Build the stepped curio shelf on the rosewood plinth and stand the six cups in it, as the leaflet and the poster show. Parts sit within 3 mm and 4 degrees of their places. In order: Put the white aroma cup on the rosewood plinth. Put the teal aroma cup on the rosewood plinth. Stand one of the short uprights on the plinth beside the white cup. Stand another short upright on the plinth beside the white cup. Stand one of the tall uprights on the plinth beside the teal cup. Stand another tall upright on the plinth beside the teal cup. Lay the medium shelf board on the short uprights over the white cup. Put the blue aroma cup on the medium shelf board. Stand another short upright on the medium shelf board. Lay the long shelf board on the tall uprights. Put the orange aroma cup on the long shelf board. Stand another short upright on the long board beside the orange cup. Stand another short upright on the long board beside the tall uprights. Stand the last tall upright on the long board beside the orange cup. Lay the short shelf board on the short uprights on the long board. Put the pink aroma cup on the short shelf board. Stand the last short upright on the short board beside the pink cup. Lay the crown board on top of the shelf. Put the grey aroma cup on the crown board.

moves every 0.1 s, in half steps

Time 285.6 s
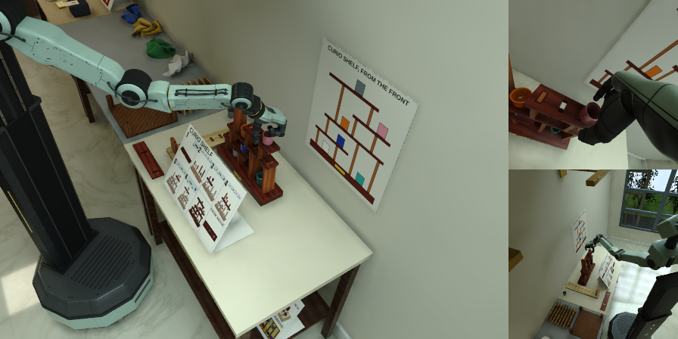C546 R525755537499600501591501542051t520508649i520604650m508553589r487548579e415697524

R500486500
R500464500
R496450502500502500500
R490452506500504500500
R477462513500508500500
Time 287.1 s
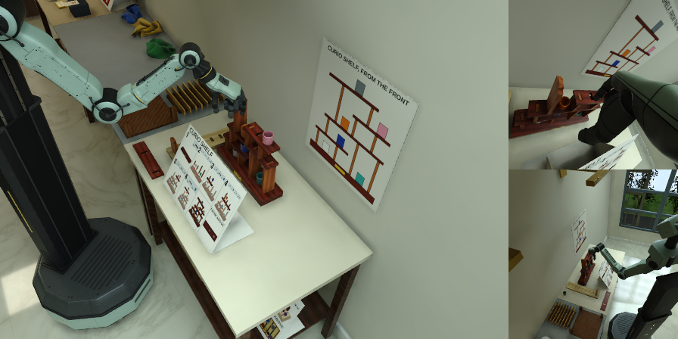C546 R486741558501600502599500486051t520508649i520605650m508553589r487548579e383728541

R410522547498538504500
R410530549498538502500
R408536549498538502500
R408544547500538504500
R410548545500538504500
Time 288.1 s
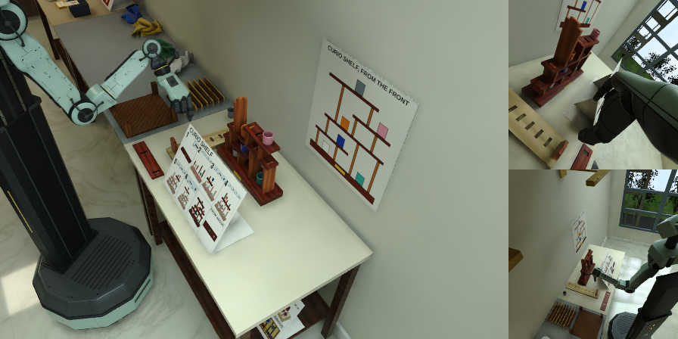C546 R438765583501600500566499424051t520508649i520605650m508553589r487548579e353738550

R441590528500524504500
R455600522500518502500
R467602517500514502500
R480598509500508502500
R488586506500504500500
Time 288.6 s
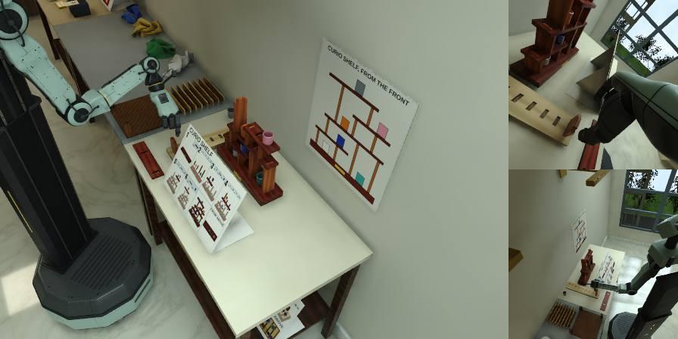C546 R426792588500600499552499415051t520508649i520605650m508553590r487548579e348739549

R494564504
R498540502
R500518500502500500500
hold
hold
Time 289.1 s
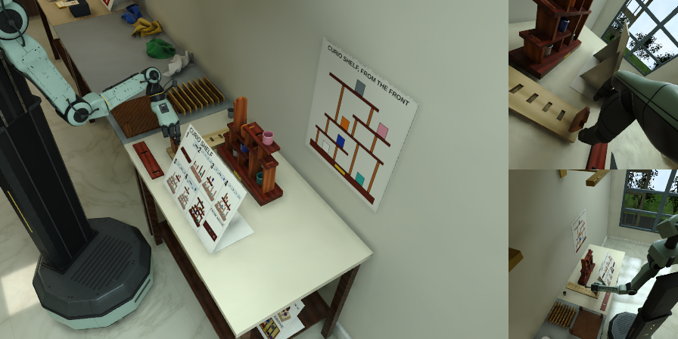C546 R425802589500600500551500414051t520508649i520605650m508553590r487548579e348739549

hold
hold
R500514500t500502500i500498500
R500530500t500505500i500495500
R500538500t500509500i500491500
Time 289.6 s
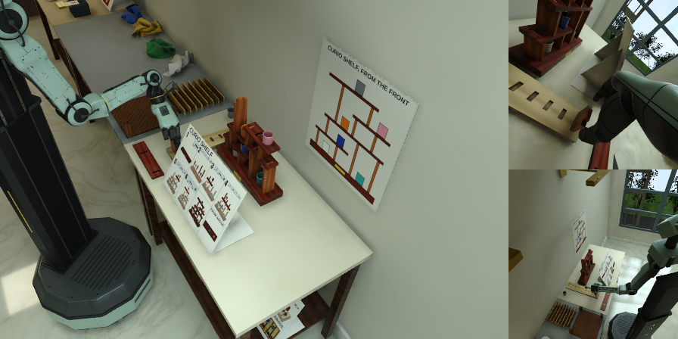C546 R425806589500600500551500414046t519511649i520601650m508553590r487548579e348739550

R502538500t500510500i500490500
R500530500t500510500i500489500
R498522500t500510500i500489500
Rt500504500i500495500
Rt501504499i501494499m500500499r500500499
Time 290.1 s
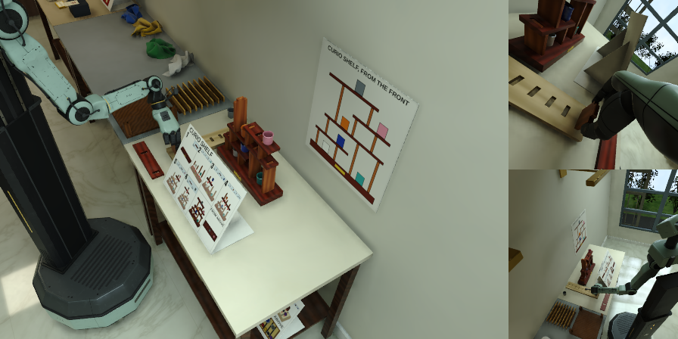C546 R425812589500600500551500414033t519520649i519591650m508553589r487548579e349739551

R500502500t501512498i502486498m500500496r500500497
Rt501520496i502480496r500500496
Ri502481496m500500496
Rt501522496i503478496m500500496r500500497
R500500498m500500496r500500497
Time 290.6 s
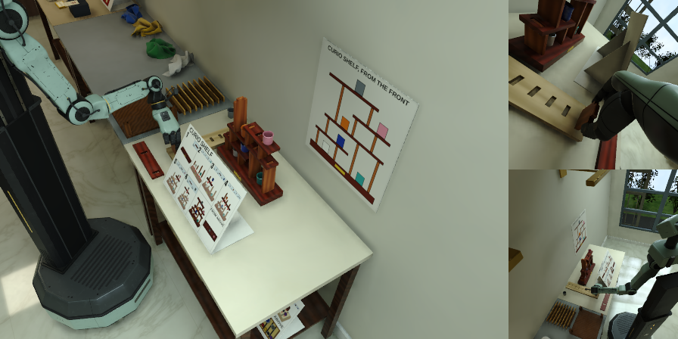C546 R425812589500600500551500414031t520521649i520590650m508553583r487549574e349739551

Rm500500496r500500497
Rm500500496r500501497
Rm500500496r500501497
R500496500
R500478500m500501497r500501497
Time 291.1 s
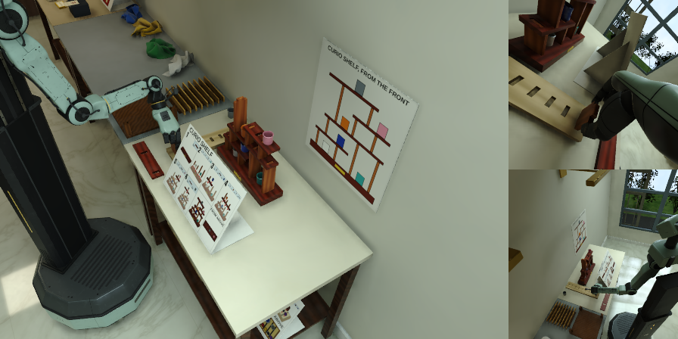C546 R425811589500600500551500414031t519521649i520590650m508553578r487550570e349739550

R502454500
R506428498500498500500
R510412496500496500500r500502499
R520404493500490500500
R533404487500484502500
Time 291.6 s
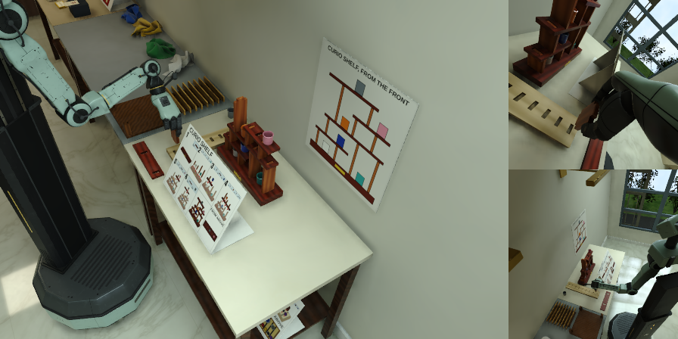C546 R429789587500600500556500417032t519521649i520590650m508554576r487552567e348740549

R545408482500478502500
R557414478500472500500
R565424474498468500500
R569432471498466498500
R571436471500464498500
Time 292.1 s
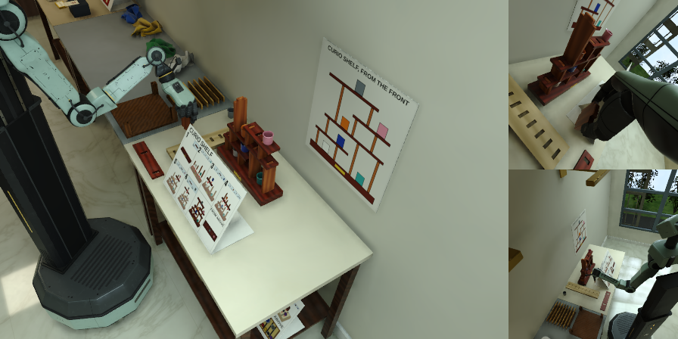C546 R446768580499600500578501437032t519521649i520590650m508554576r487552567e354739548

R571438471500464498500
R571440469500464498500
R573442469500464498500
R573446471500464498500
R571452471500464498500
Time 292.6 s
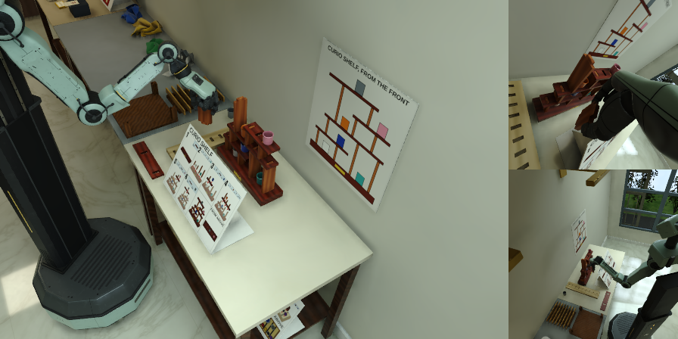C546 R466752572499600500595501468032t519521649i520590650m508554576r487552567e365735546

R571460469500464500500
R571464471500464500500
R571470471500464498500
R571476469502466498500
R571480469502464498500
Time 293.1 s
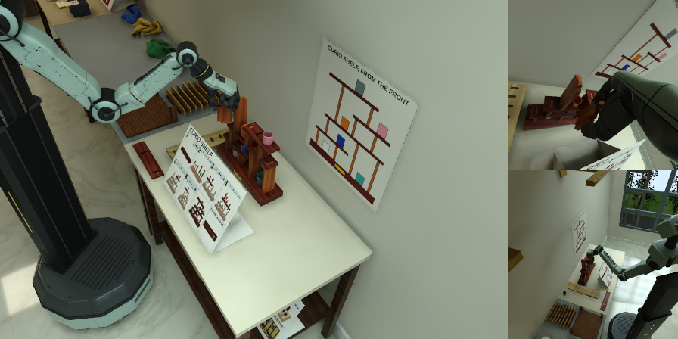C546 R486743563499600500600501502032t519521649i520590650m508554576r487552567e381728542

R571482471500464498500
R571486471500464500500
R571488471502464500500
R571490471502464498500
R569492473502466498500
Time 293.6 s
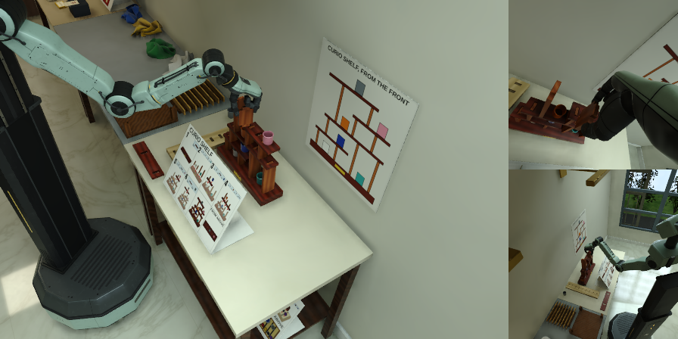C546 R504740556499600499594501534032t519521649i520590650m508554576r487552567e399716535

R561498474502470498500
R553506478502474498500
R537516485500482500500
R520520495500490500500t503521496
R506514500
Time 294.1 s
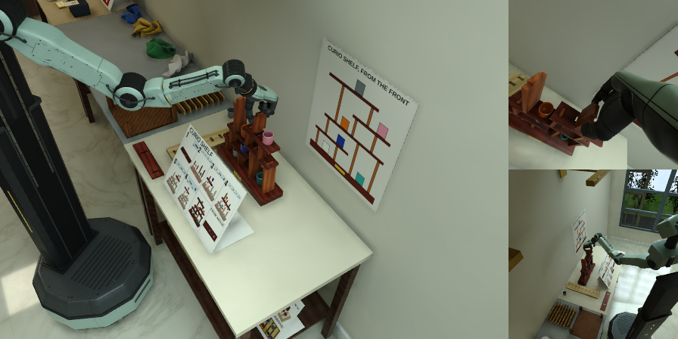C546 R517742551499600500585501553032t520521649i520590650m508554576r487552567e410704530

R500504500500498498500
hold
hold
hold
hold
R500502502
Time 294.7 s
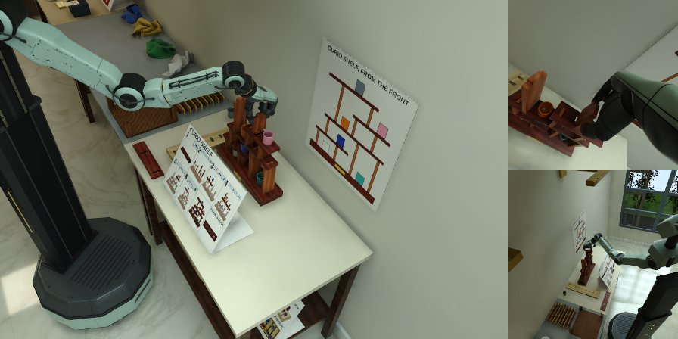C546 R517742550500600500584500554032t521521649i520590650m508554576r487552567e410704530

R500506500
R500510498
R500512498502498500500
R500512498
R500510500
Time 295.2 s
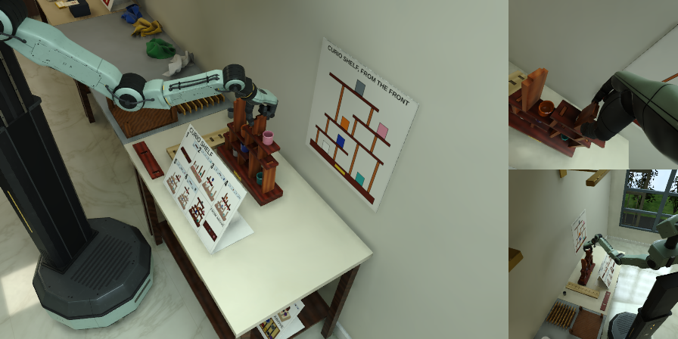C546 R517745550500600500584500554032t521521649i520590650m508554576r487552567e410704529

R500510500t500521496
R498510500
R498510500
R500508500
hold
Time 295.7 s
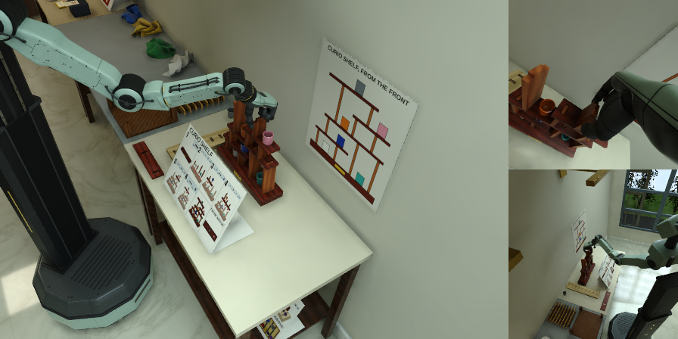C546 R517748550500600501584500554032t520521649i520590650m508554576r487552567e409705529

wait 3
Rt501515498i501485497
Rt500504500i500495500
Rt500499500i500501500
hold
hold
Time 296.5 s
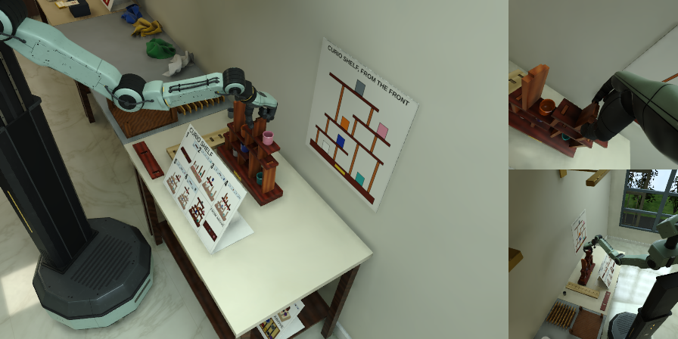C546 R517748550500600500584500554035t520519649i520592650m508554576r487552567e409705529

Rt500499500i500501500
Rt500497500i500503500
Rt500493500i500508500m500499505r500498504
Rt500491500i500510500m500498508r500499506
Rt500491500i500510500m500498509r500499506
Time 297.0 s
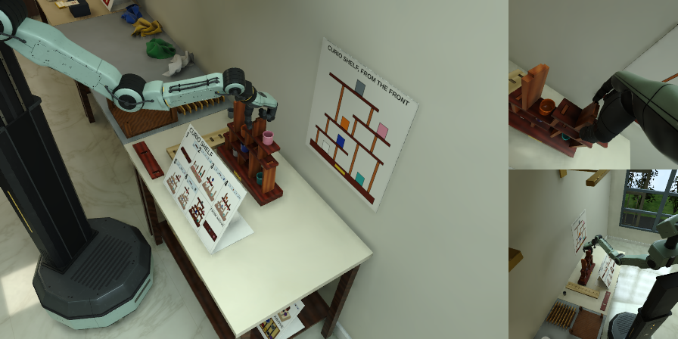C546 R517748550500600500584500554044t519512649i520599650m508552580r487551571e409705529

Rt500495500m500500507r500499506
Ri500502500m500501505r500498505
R500494500m500501504r500498505
R500478500
R500464500
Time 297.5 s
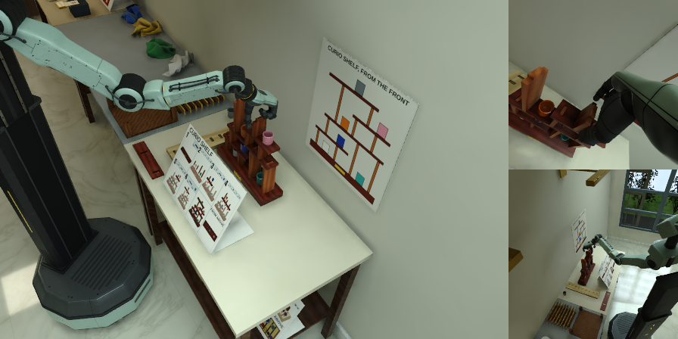C546 R517745550500600501584500554052t519507649i519605650m508552589r487548579e410704529

R498464500
R498472500
R500486500
hold
hold
hold
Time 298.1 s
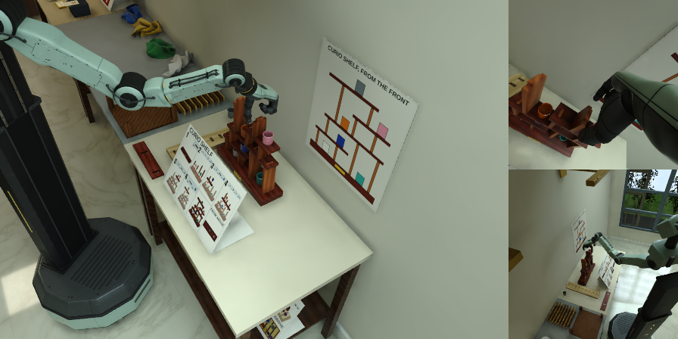C546 R517740550500600500584500554052t519507649i519605650m508553589r487548579e411703529

Rt500497500i501504500m499500506
Rt500491501i505511501m498505527
Rt500484500i509517500m498532551
Rt500484498i508514498m501560551
Rt500489498i503508498m502566530
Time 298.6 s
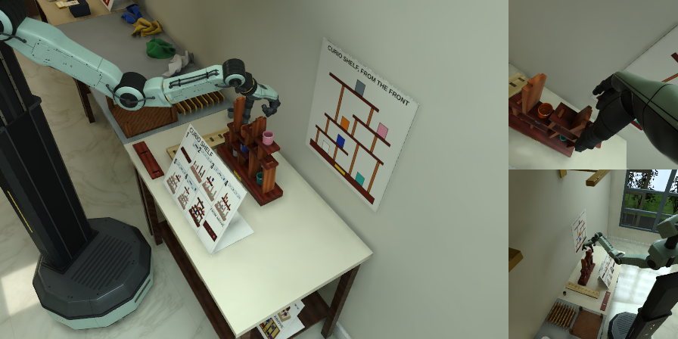C546 R517740550500600500584500554099t519490648i528622650m507596648r487548579e411703529

Ri503504499m501538507
Rm501518500
hold
R496496502t500502501i501495501m500497500
R480486505t500505502i500492501m500490500
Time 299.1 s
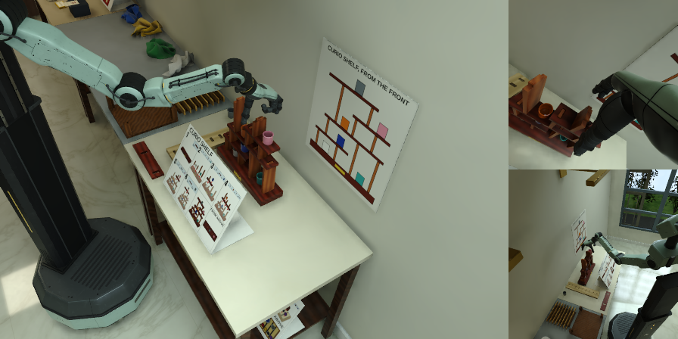C546 R516739551500600501584500554115t519488648i531622650m508621650r487548579e410703529

R460478510t500509501i500490500m500489499
R437482518t500510501i500490500m500490500
R419490523t500510500i500490500m500495500
R405500524t500510500i500495500m500495500
R399506526t500504500i500496500m500495500
